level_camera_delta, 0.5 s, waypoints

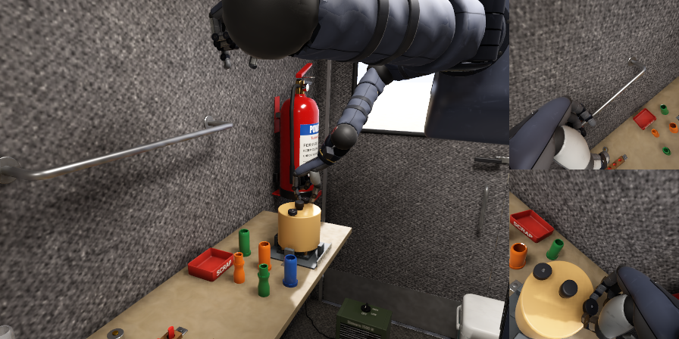R 149 391 1046, 0 100 0, -90 0 43, 10, tips 16 29 124, 16 64 125, 7 43 68, -10 40 60, -21 40 54. L -28 -9 725, 0 100 0, 81 0 -59, 29, tips 15 -17 125, 15 -77 126, 6 -44 74, -10 -40 66, -21 -39 60. Base. Camera 1305, 0 27 96, 100 2 0

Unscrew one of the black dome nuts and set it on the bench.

R500499500500391501490t501516495i502484495m500500496r500500498l500501497 L500500499500500500501t499500500i500500500m500499500r500500500l501500500 B500500500
